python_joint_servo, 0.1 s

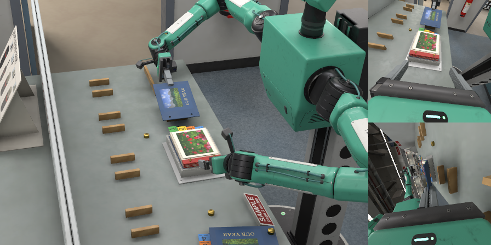R joints 53 86 -77 111 -14 59 -18, 430 -309 91, 3 97 -23, -2 -23 -97, 2. L joints 107 80 -120 127 139 -44 107, 416 214 124, -1 -84 -54, -100 1 0, 110. Torso joints 625. Base. Camera 924 1451 1170, -25 -79 -57, -96 28 3
right.servo_j([0.918, 1.509, -1.349, 1.942, -0.245, 1.028, -0.306])
right.gripper.move(0.002)
left.servo_j([1.863, 1.397, -2.097, 2.225, 2.430, -0.770, 1.865])
left.gripper.move(0.110)
torso.move(0.625)
base.move(0.000, 0.000, 0.000)

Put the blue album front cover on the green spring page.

right.servo_j([0.930, 1.483, -1.329, 1.992, -0.235, 0.981, -0.268])
right.gripper.move(0.000)
